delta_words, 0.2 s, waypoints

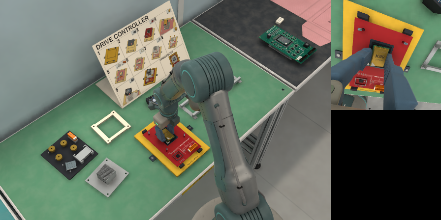R 24 1238 824, 5 100 5, 72 -8 69, 36. Base. Camera 1273, 0 80 60, 100 -1 0

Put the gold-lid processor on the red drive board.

R away 1 tipaway 0 open 15 B500500500
